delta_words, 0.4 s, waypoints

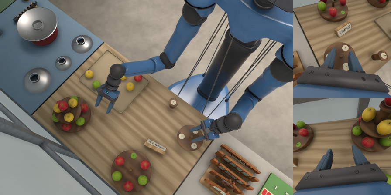R -229 1249 384, -39 69 -61, -84 0 54, 61. L 235 1239 236, -67 73 -14, -21 0 98, 40. Base. Camera 1373, 0 94 33, 100 0 0

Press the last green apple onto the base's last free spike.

R left 49 down 1 away 144 cw 9 L right 0 B500500500
